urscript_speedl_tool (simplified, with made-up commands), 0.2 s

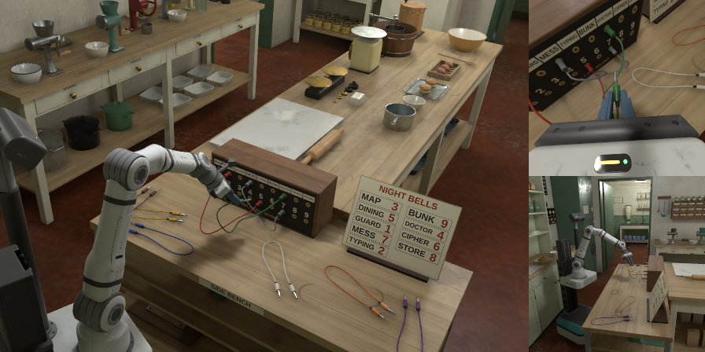R -36 1121 1585, 59 77 24, 38 0 -93, 13. Base. Camera 1297, 3 54 84, 100 -6 0

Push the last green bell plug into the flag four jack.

speedl(in_tool([0.046, -0.153, -0.055, 0.68, -0.01, -0.86]), a=5)
rq_move(254)
set_base([0.000, 0.000, 0.00])
